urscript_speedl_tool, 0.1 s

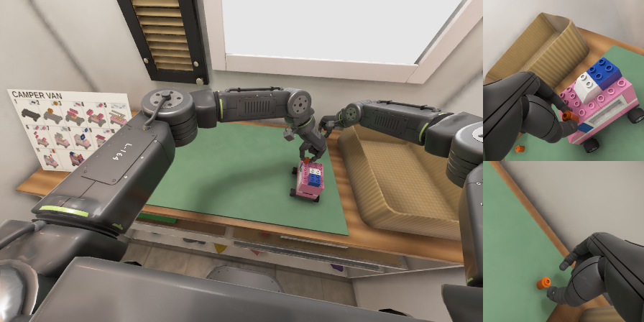R 348 472 526, 0 100 0, -11 0 99, 16, tips 13 19 104, 13 60 105, 5 37 63, -8 34 56, -18 33 50. L 216 408 334, -3 100 -2, -96 -2 26, 5, tips 13 -26 104, 13 -49 105, 5 -38 53, -9 -36 47, -18 -35 43. Base. Head 8 51. Camera 538, 0 78 62, 100 0 0

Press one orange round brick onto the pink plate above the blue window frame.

speedl(in_tool([0.003, 0.003, 0.077, 0.00, 0.00, 0.00]), a=5) # right
rq_move(204) # right
set_thumb([0.000, 0.000, 0.000]) # right
set_index([0.000, 0.000, 0.000]) # right
set_middle([0.000, 0.000, 0.000]) # right
set_ring([0.000, 0.000, 0.000]) # right
set_little([0.000, 0.000, 0.000]) # right
speedl(in_tool([-0.001, 0.000, -0.014, 0.00, 0.00, 0.00]), a=5) # left
rq_move(243) # left
set_thumb([-0.005, 0.041, 0.010]) # left
set_index([-0.005, -0.036, 0.010]) # left
set_middle([0.000, 0.000, 0.000]) # left
set_ring([0.000, 0.000, 0.000]) # left
set_little([0.000, 0.000, 0.000]) # left
set_base([0.000, 0.000, 0.00])
set_head([0.00, 0.00])
